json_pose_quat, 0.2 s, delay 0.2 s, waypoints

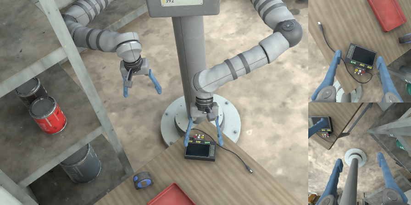R 514 -126 214, -2 0 -100, 13 -99 0, 117. L 641 108 61, 46 -5 -88, 13 -99 12, 119. Camera 1356 217 1248, -59 -22 -78, -14 98 -17
{"right": {"position": [0.514, -0.126, 0.214], "rotation": [0.002, -0.998, -0.063, 0.010], "gripper": 0.117}, "left": {"position": [0.641, 0.108, 0.061], "rotation": [0.042, 0.968, 0.075, 0.237], "gripper": 0.119}}

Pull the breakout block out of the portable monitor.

{"right": {"position": [0.528, -0.077, 0.191], "rotation": [0.002, -0.999, -0.044, 0.032], "gripper": 0.103}, "left": {"position": [0.644, 0.124, 0.072], "rotation": [0.097, 0.964, 0.211, 0.132], "gripper": 0.116}}
